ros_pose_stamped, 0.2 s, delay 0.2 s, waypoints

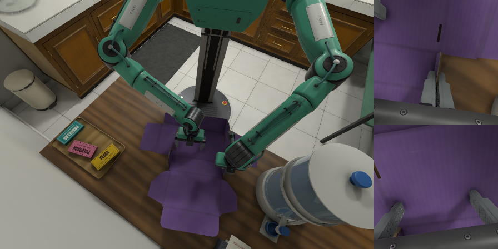R 616 -63 16, 17 0 -99, -2 100 0, 107. L 702 102 64, -6 0 -100, 3 100 0, 3. Base. Camera 910 -56 806, -46 -4 -89, -14 99 3
right_pose: {position: {x: 0.6157, y: -0.0628, z: 0.0164}, orientation: {x: -0.011, y: 0.996, z: 0.001, w: 0.084}}
right_gripper: {position: 0.1072}
left_pose: {position: {x: 0.7018, y: 0.1015, z: 0.0645}, orientation: {x: -0.015, y: -0.999, z: 0.000, w: 0.029}}
left_gripper: {position: 0.0027}
base: {forward: 0.0000, left: 0.0000, turn_left: 0.000}

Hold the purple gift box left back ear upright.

right_pose: {position: {x: 0.6173, y: -0.0660, z: 0.0083}, orientation: {x: -0.003, y: 0.996, z: -0.008, w: 0.088}}
right_gripper: {position: 0.1074}
left_pose: {position: {x: 0.6608, y: 0.1058, z: 0.0645}, orientation: {x: -0.021, y: -0.993, z: 0.000, w: -0.114}}
left_gripper: {position: 0.0011}
base: {forward: -0.0001, left: -0.0001, turn_left: 0.000}
